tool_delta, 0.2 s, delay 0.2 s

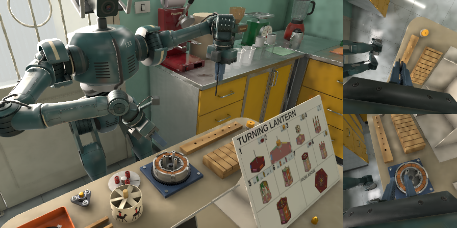R -32 519 699, 57 80 19, 48 -14 -87, 23. L 194 395 959, 0 100 1, 69 0 -72, 5. Base. Camera 1456, 0 51 86, 100 -1 0

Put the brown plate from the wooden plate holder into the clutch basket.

R469504472521488443500 L500500500500500500495 B500500500
